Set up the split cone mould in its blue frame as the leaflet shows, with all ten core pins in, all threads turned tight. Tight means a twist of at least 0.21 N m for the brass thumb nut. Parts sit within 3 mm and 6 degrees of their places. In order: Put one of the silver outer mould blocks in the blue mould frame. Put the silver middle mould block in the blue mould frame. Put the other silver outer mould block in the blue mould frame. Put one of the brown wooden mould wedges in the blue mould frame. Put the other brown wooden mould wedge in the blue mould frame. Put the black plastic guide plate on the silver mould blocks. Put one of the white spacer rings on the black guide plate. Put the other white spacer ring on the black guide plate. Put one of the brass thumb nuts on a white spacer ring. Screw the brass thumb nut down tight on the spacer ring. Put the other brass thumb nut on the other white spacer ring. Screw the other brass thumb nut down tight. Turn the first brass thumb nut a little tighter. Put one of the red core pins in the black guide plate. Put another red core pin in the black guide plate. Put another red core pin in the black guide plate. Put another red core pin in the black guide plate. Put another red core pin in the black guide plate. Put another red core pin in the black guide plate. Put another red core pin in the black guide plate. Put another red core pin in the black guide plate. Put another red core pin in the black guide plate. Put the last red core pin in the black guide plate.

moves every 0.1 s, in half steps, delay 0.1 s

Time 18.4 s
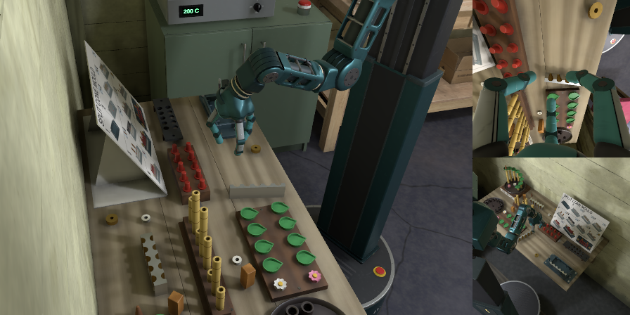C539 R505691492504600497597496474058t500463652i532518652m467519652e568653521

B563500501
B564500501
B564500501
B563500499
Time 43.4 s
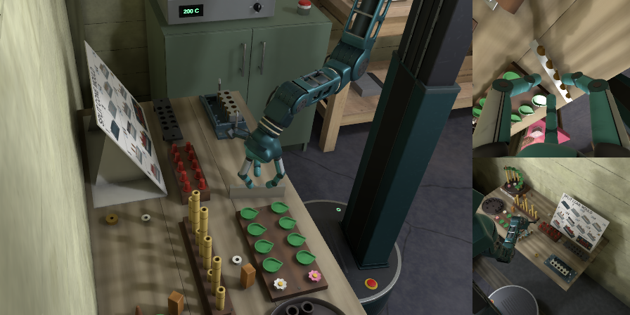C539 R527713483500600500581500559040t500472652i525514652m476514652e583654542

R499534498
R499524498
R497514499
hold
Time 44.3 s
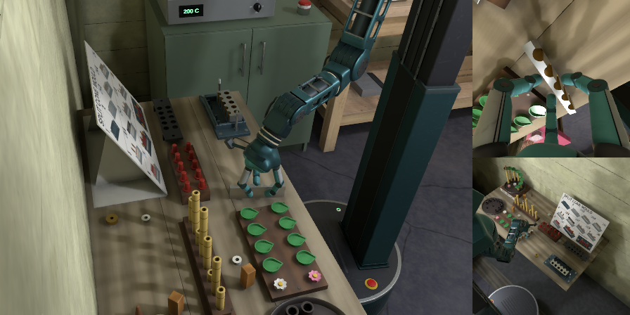C539 R527719483500600500581500559034t500476652i522513652m479512652e583654542

Rt500505500i496498500m504498500
Rt500505500i496498500m504498500
Rt500505500i496498500m504498500
Rt500505500i496498500m504498500
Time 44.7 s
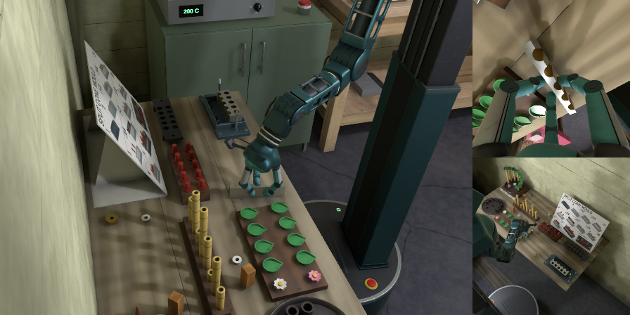C539 R527719483500600500581500559023t500482652i518510652m483510652e583654542

Rt500505500i496498500m504498500
Rt500505500i496498500m504498500
Rt500505500i496498500m504498500
Rt500503500i496497500m504498500
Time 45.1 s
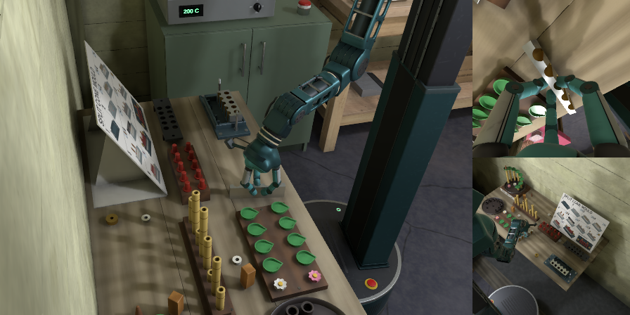C539 R527719483500600500581500559013t500487653i514508653m487508652e583654542

Rt500499500i495497500m504498500
Ri495497500m504498500
Ri499499499m505497500
Rm505497500
Rm506496499
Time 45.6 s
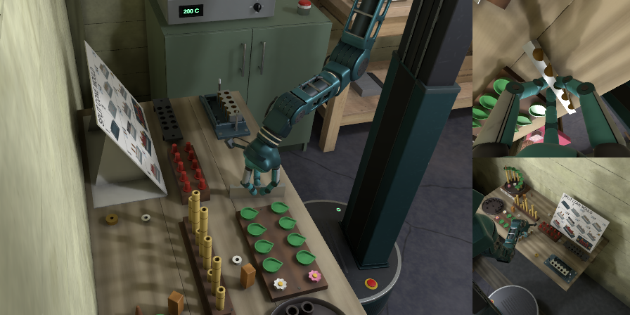C539 R527719483500600500581500559011t500486653i514508654m490506654e583654542

Rt500504498i492496497m506497496
Rt500510495i485491492m512493491
Rt500514492i478488487m518489486
Rt500513493i478487486m519489486
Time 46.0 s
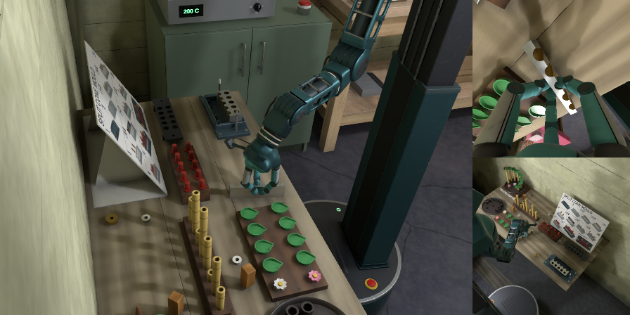C539 R527719483500600500581500559004t500492650i513507653m494504652e583654542

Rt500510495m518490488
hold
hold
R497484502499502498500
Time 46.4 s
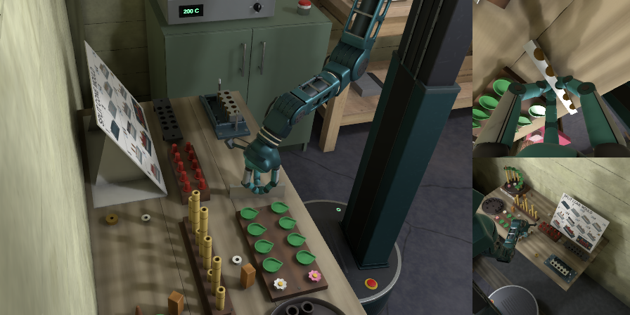C539 R527719483500600500581500559003t500493650i513507653m494504652e583654542

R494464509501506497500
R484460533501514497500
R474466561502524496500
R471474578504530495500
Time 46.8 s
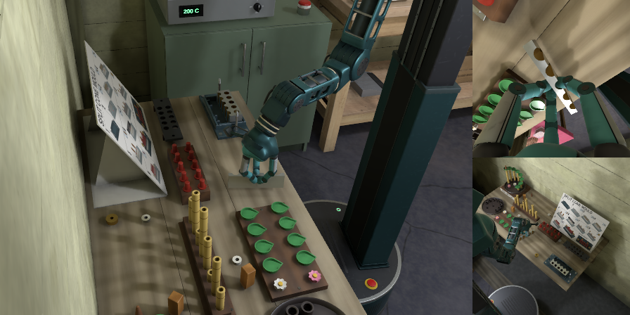C539 R525711490502600500587498550003t500493650i513507653m494504652e584654545

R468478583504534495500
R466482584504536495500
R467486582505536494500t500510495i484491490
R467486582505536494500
